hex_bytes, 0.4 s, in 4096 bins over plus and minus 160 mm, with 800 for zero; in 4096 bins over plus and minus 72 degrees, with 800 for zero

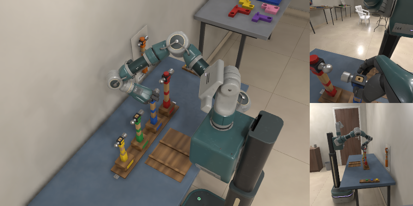R -58 1038 978, 33 84 43, 83 -5 -55, 34, tips 16 23 124, 24 72 126, 7 72 125, -10 43 56, -22 42 51. Base. Camera 1304, -3 74 67, 100 4 0

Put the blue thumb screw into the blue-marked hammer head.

8088047B380080080092A80080D8008008008008008008008027E485C8047EF858800800800
